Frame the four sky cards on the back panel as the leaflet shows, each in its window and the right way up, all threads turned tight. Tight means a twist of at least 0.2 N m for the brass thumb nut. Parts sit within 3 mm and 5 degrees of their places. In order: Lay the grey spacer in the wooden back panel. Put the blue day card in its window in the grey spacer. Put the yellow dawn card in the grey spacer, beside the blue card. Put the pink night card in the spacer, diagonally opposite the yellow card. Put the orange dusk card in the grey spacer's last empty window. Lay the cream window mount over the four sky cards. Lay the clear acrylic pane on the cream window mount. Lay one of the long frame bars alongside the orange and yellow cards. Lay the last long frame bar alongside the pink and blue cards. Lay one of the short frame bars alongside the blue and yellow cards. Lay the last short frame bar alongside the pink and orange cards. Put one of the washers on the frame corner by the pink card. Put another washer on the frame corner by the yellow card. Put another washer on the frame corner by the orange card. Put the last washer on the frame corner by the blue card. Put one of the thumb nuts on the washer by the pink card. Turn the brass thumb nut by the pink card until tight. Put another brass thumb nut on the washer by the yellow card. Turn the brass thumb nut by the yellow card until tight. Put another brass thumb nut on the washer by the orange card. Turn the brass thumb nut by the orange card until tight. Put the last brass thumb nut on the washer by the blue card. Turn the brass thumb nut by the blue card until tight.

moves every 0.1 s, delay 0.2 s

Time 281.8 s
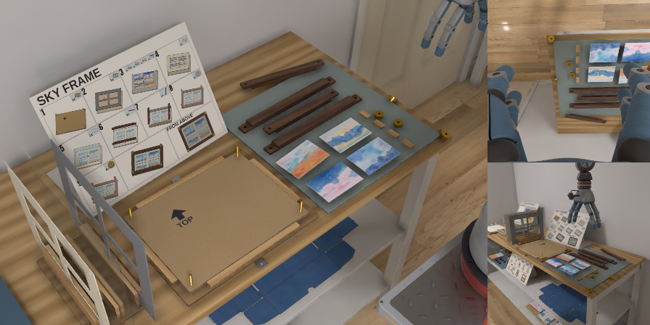C546 R616696535500600500423500437126t518426647i518574647m482574647r482426647e615580456

hold
R491500498t500504500i500496500m500496500r500504500
R478501496500501500500t500507500i500493500m500493500r500507500
R462502493500503500500t500510500i500491500m500491500r500509500
R449502490500504500500t500510500i500490500m500490500r500510500
R440503488500504500500t500508500i500490500m500490500r500510500
R438503487500504500500t500506500i500490500m500490500r500510500
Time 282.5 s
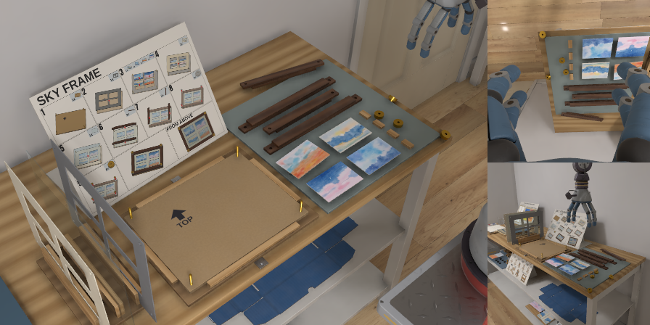C546 R604696533500600500421500439113t518436647i518565647m482565647r482435647e611580455

R438503487500504501500t500505500i500489500m500489500r500511500
R438503487500503501500t500506500i500489500m500489500r500511500
R438503488500503501500t500507500i500489500m500489500r500511500
R437503488500504501500t500508500i500489500m500489500r500511500
R438503488500504500500t500508500i500489500m500489500r500511500
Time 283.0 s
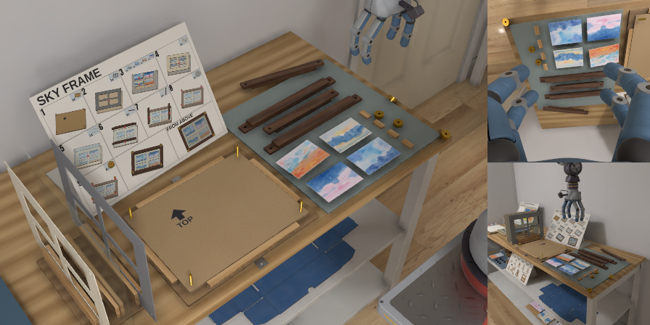C546 R571698526500600500417500445086t518447647i518548647m482548647r482452647e597580453

R438503488500504500500t500508500i500489500m500489500r500511500
R438503488500504501500t500508500i500489500m500489500r500511500
R438503488500504501500t500508500i500489500m500489500r500511500
R438503488500504501500t500509500i500488500m500488500r500512500
R438503488500504501500t500510499i500488499m500488499r500512499
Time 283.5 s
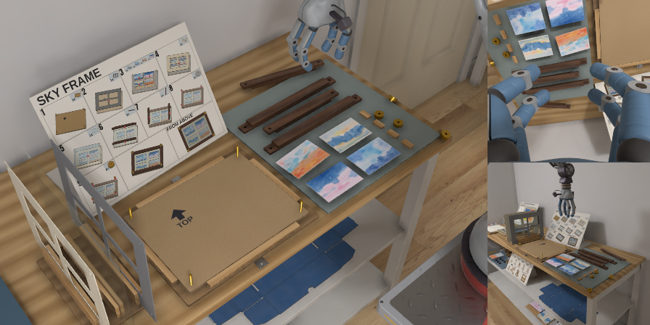C546 R537699519501600500413501451056t518459647i518532647m482532647r482468647e581584453

R438503488500504501500t500511499i500494499m500494499r500506499
R438503488500504501500t500511500i500494500m500494500r500506500
R438503488500504501500t500511500
R437503488500504500500t500502500i500498500m500498500r500502500
R437503487500503500500t500508497i500485495m500485495r500515495
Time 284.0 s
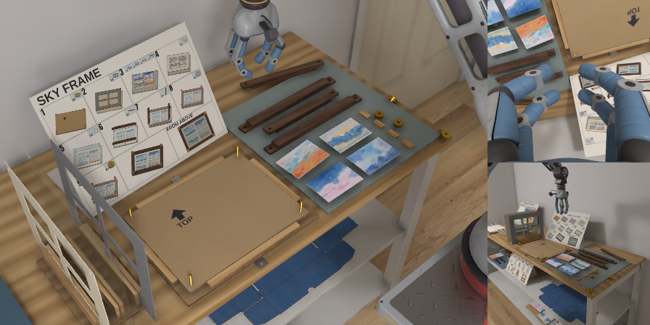C546 R504701513500600500409500458027t518476647i518519647m482519647r482481647e564592453

R438503487500503501500t500502500i500499500m500499500r500501500
R439504488500504501500t500503501
R440504489500504501500t500500501i500501500m500501500r500499500
R450503490500503501500t500501501i500503501m500503501r500497501
R464502493500502501500t500501500
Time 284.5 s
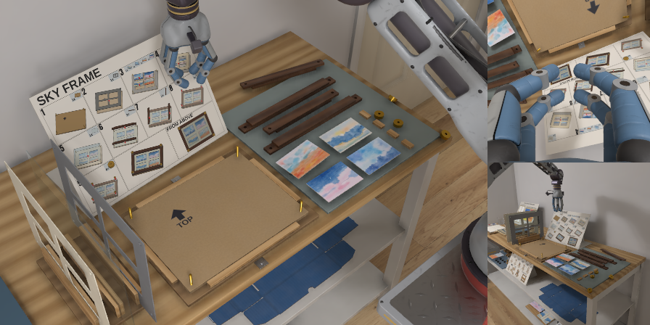C546 R474702506501600500407501464016t518482646i518514646m482514646r482486646e544608452

R479501496i500503501m500503501r500497501
hold
hold
R500499501500501500500
hold
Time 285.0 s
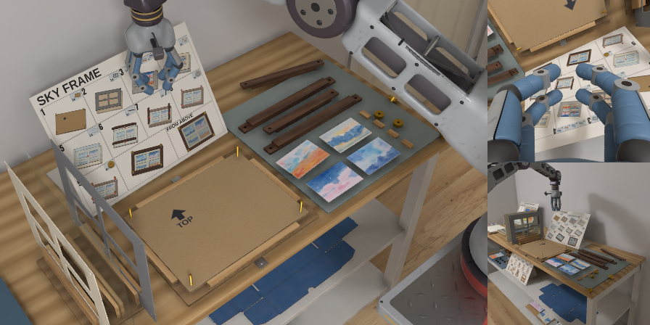C546 R457703503500600500406500467017t518483646i518517647m482517647r482483647e534622452

R500500500500500500500 B500500502
B500497511
B500492526
B500486543
B499481556
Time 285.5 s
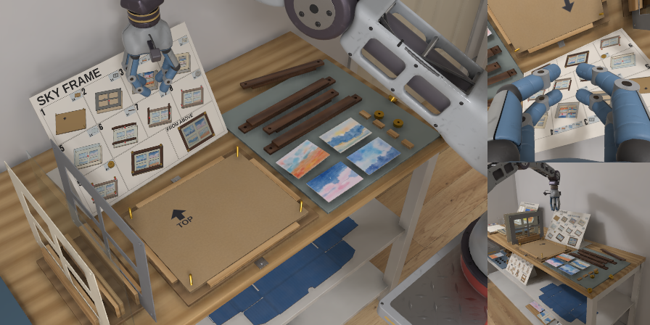C546 R454703500500600500406500465017t518483646i518517647m482517647r482483647e534622451

B498479565
B498479567
B497480564
B496483556
B496487543
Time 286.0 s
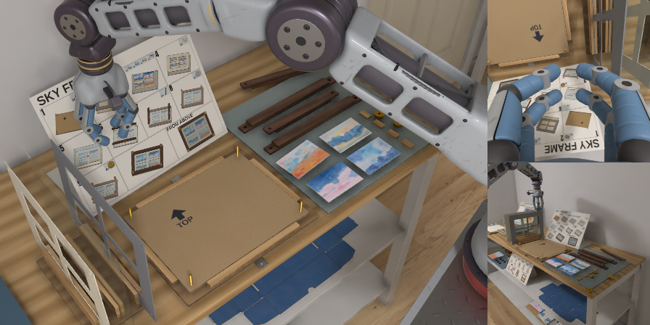C546 R437703461500600500416500446017t518483646i518517647m482517647r482483647e525622433

B498492526
B499497510
hold
hold
hold
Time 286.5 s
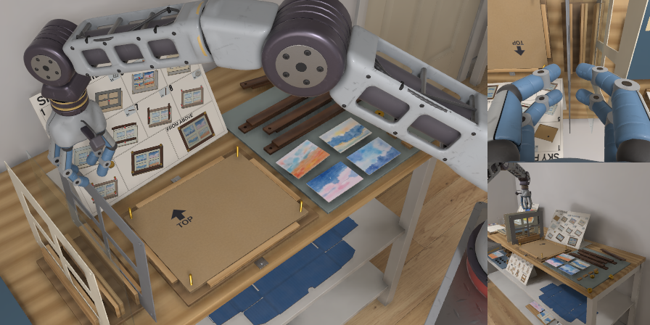C546 R433703440500600500423500437017t518483646i518517647m482517647r482483647e523622419

hold
hold
R501508499
R503516497
R503518497
R501515498
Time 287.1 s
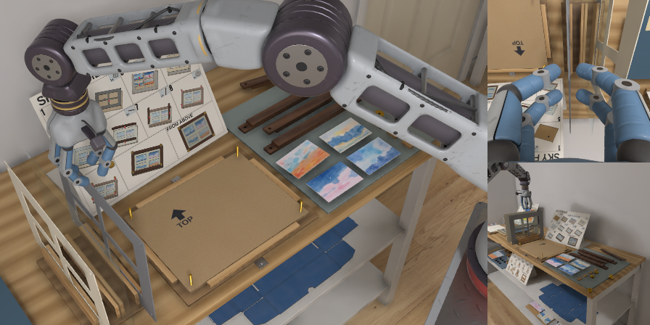C546 R433703441500600500423500437017t518483646i518517647m482517647r482483647e523622420

R501515499
R500514500
R500513500
R500513500
R500508500
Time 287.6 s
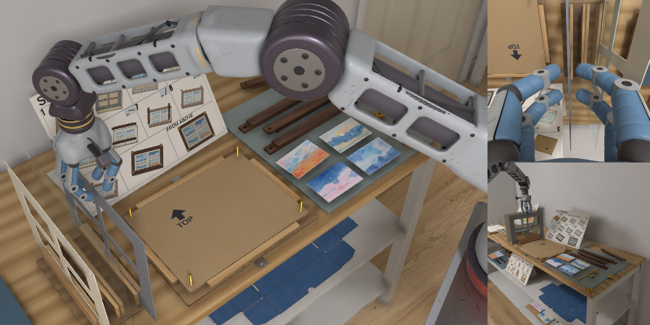C546 R434713439500600500423500437017t518483646i518517647m482517647r482483647e522623419

hold
hold
hold
Rt500503500i500496500m500496500r500504500
Rt500505500i500494500m500494500r500505500
Rr500505500
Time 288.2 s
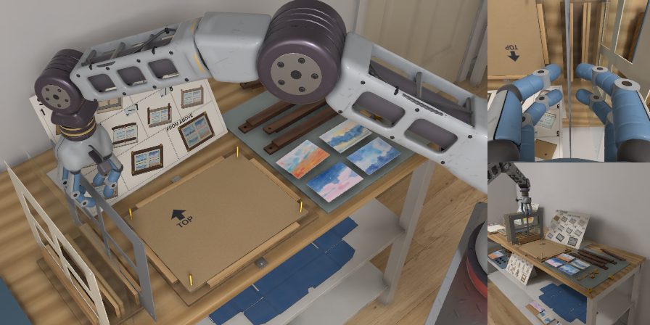C546 R433716440500600500423500437017t518483646i518517647m482517647r482483647e521625420

Rt500505500i500494500m500494500r500506500
Rt500505500i500494500m500494500r500506500
Rt500505500i500494500m500494500r500506500
Rt500505500i500495499m500495499r500505499
Rt500505498i500491496m500491496r500509496
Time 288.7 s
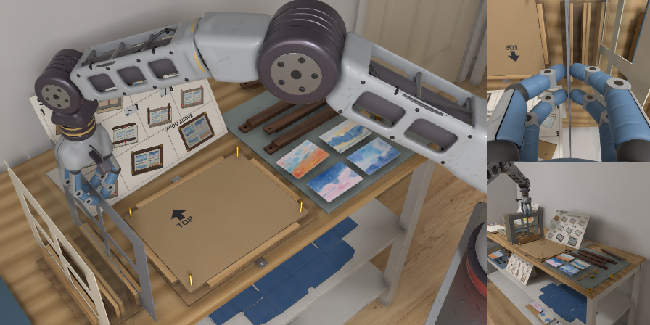C546 R433716440500600500423500437001t518491647i518508647m482508647r482491647e521625420

Rt500517490i500474484m500474484r500526484
Rt500527482i500461471m500461471r500539471
Rt500529479i500458466m500458466r500542466
Rt500528480m500459467r500541468
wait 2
R500491500
R500481500500501500500
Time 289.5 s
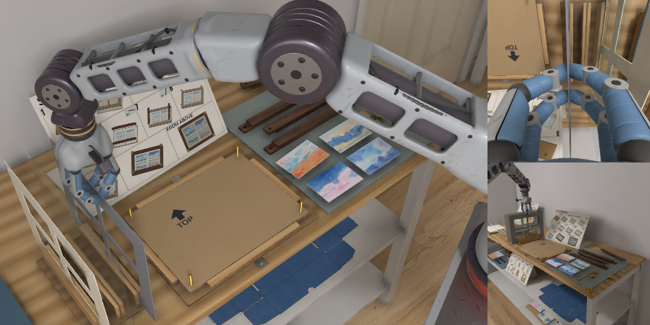C546 R433716440500600500423500437000t518495645i518506646m482506646r482495646e521625420

R501475500
R500475500
R500471500
R500469500
R500474500
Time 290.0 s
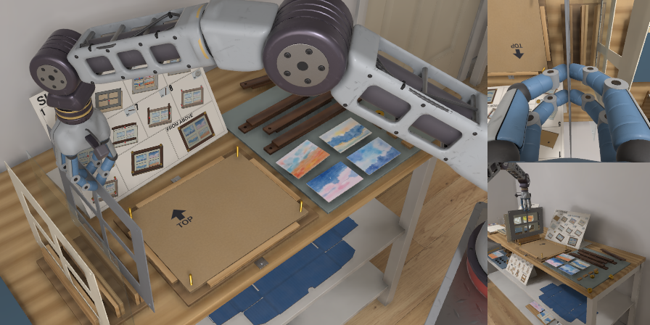C546 R434705440500600500422500437000t518495645i518506646m482506646r482495646e523621419

R500481500
R500490500
hold
hold
hold
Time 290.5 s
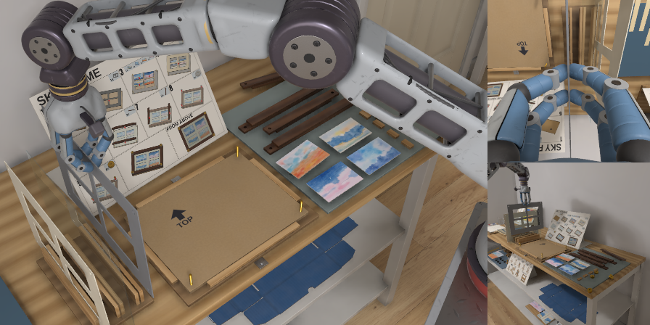C546 R434695439500600500422500437000t518495645i518506646m482506646r482495646e525618419

R509500504501495500500
R520500509503488501500
R532499515505482501500
R539501518506479501500
R543501519506477501500
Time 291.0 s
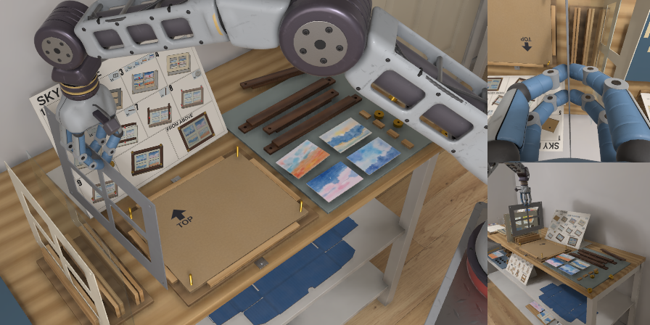C546 R439695442499600503430501429000t518495645i518506646m482506646r482495646e528613419

R544500519506476500500
R544500520506475500500
R544501519507475501500
R544501520507476501500
R543501519507476500500
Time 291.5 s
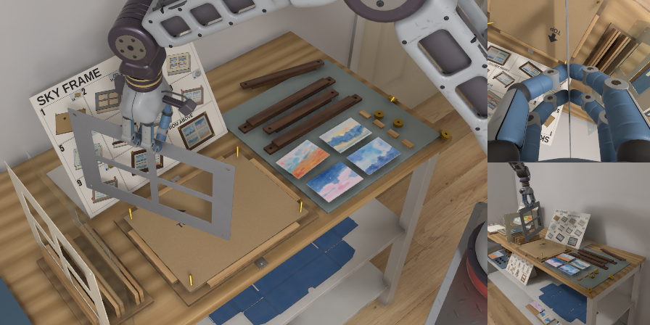C546 R462696453493599513467510406000t518495645i518506646m482506646r482495646e545593420

R540503518508477500500
R537505515510478501500
R530509512512479501500
R524512509514481502500
R516513505513486502500
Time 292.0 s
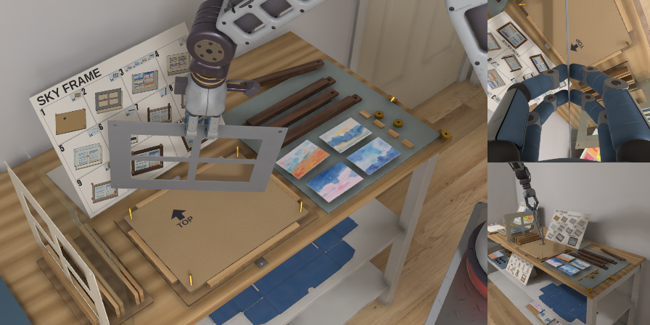C546 R481698462485596522505523403000t518495645i518506646m482506646r482495646e561581420

R510512501512489502500
R506512500511491502500
R507512500511492502500
R506512500510492502500
R505511499509492502500
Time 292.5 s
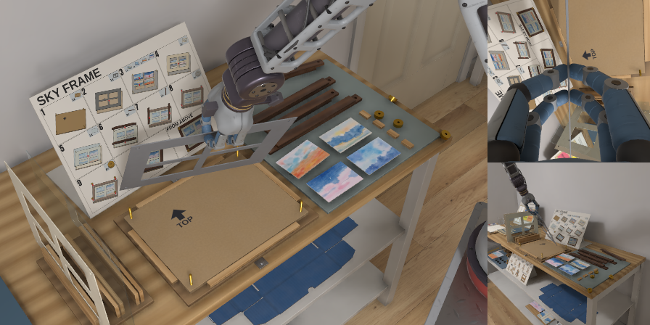C546 R489704465474589538528545415000t518495645i518506646m482506646r482495646e565578418

R505511499510493502500
R505511500511493502500
R505514500512492503500
R506516500512492504500
R506519498514492505500
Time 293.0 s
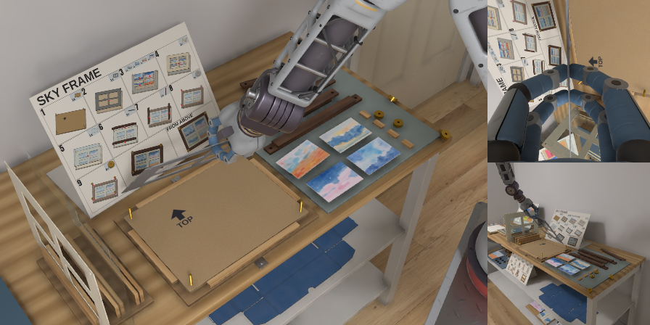C546 R492710466465580549537560429000t518495645i518506646m482506646r482495646e562580417

R507528497517493508500
R507537493519495511500
R508541489518497513500
R510541486518499514500
R514542484517500514500
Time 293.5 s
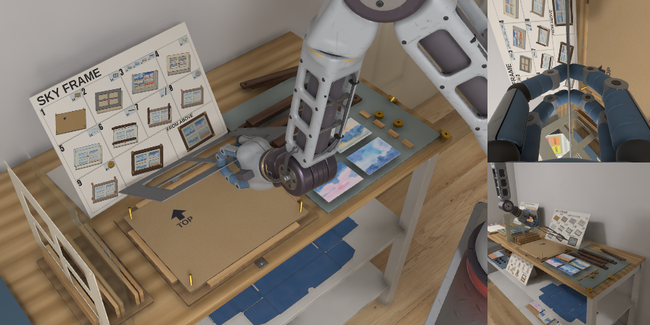C546 R495725464448555565535583457000t518495645i518506646m482506646r482495646e545593420

R516542480516500513500
R517541480516500513500
R516540481516501512500
R513532486513501510500
R508522490509500507500
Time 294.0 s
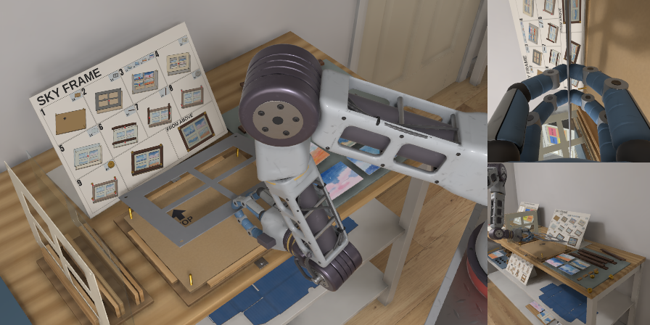C546 R503746454438521576513598483000t518495645i518506646m482506646r482495646e515638413

R504512496505500504500
hold
hold
R500500500
R500501500
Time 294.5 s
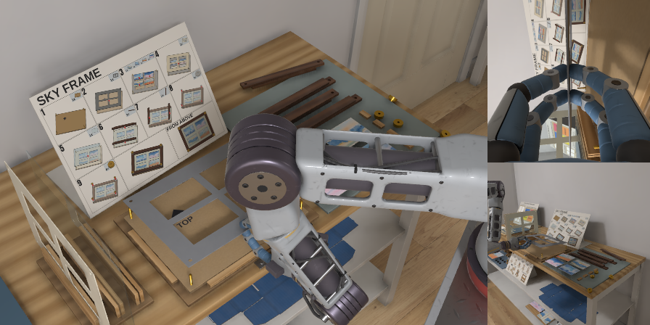C546 R506754451437507577504600494000t518495645i518506646m482505646r482495646e509663405

R499507500
R498513500500499500500
R499514500
R500512500500499500500
R500510500
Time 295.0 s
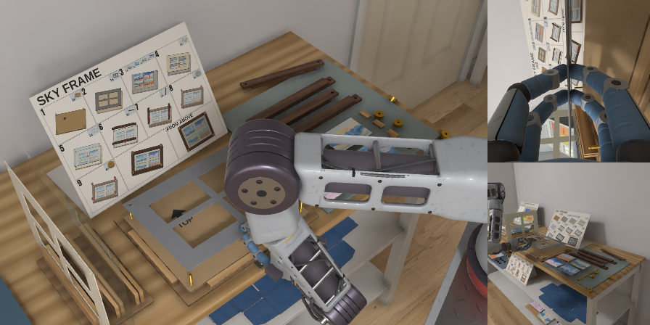C546 R506758451437507577504600494000t518495645i518506646m482506646r482495646e509665405

R500509500
R500506500
hold
hold
hold
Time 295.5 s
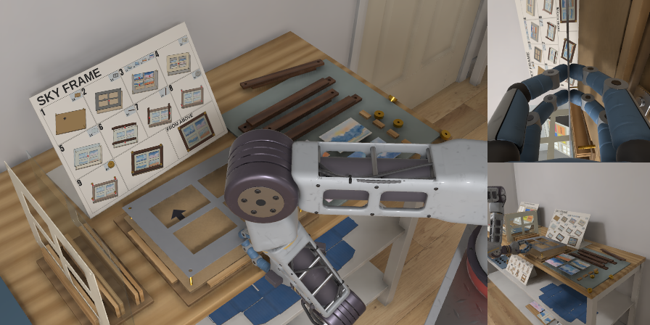C546 R506762451436507577504600495000t518495645i518506646m482506646r482495646e509671406

R499500501
R498500502
R498500502
R498500502
hold
R499500502
hold
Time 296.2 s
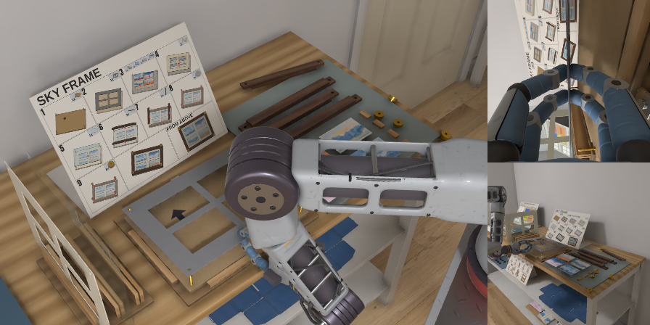C546 R505762452436507577505600494000t518495645i518506646m482506646r482495646e509670407

R499500501
R500500500
hold
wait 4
R500500499498500499500
R500501499494500495500
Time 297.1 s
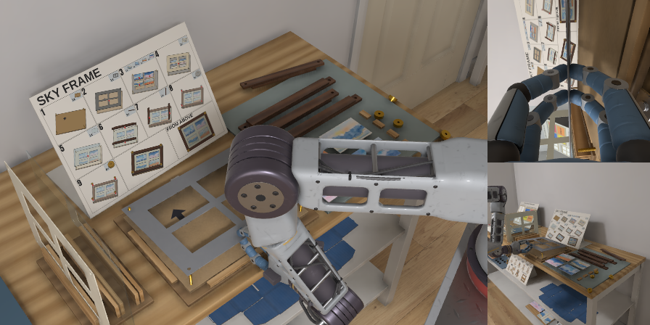C546 R505762452436507577505600494000t518495645i518506646m482505646r482495646e509670408

R501503498491500493500
R502504498492500494500
R502505498495500495500
R501505499495500496500
R501505499494500495500
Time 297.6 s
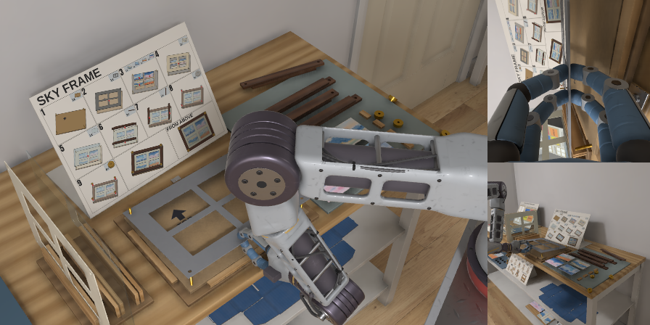C546 R505764451437521575513598484000t518495645i518506646m482506646r482495646e509664408

R501504499493500494500t500527482r500540469
R501504499491500493500
R501504499490500492500
R500503500490500491500i500458466m500458466
R501502500493500494500
